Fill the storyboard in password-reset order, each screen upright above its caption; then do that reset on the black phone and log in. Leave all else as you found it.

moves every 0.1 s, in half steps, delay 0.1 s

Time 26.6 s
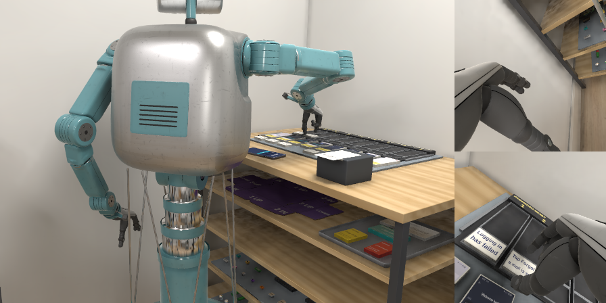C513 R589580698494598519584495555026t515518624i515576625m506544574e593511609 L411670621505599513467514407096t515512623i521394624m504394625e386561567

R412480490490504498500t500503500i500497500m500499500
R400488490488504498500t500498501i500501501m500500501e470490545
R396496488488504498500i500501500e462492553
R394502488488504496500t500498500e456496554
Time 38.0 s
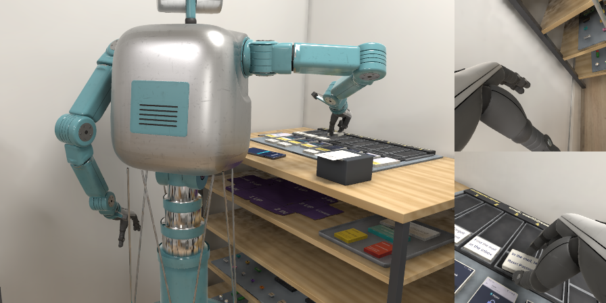C513 R610579666486592538583489555017t516525624i515569626m506544564e604509568 L411670621505599513467514407096t515512623i521394624m504394625e386561567

R507530516i501489497m500501499
R502516504500500500500t501507498i501493498
Rt501504499i501496499
Rm500499502
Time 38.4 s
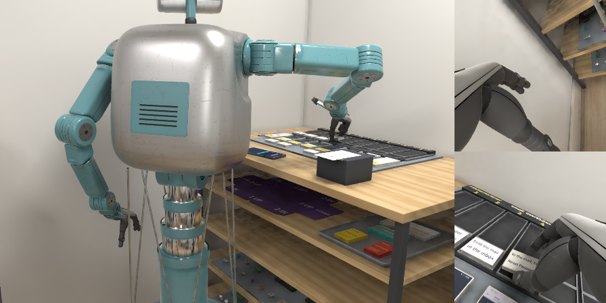C513 R611583668487592538583489555018t516524624i515569625m506545563e604510571 L411670621505599513467514407096t515512623i521394624m504394625e386561567

hold
R500502500t500505499i500495499m500499503
R500508500500502496500
R498514500500502494500e500502512
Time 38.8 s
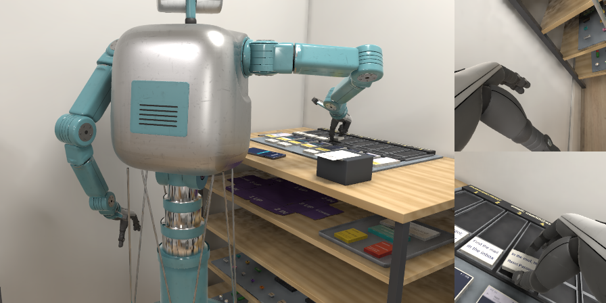C513 R611583668488592538583488554017t516524624i515569625m506544566e604510571 L411670621505599513467514407096t515512623i521394624m504394625e386561567

R498512500e500502510
R498506502e500502506
R494502502e500502506
R490502502500500502500t500504500i501496500e500500506
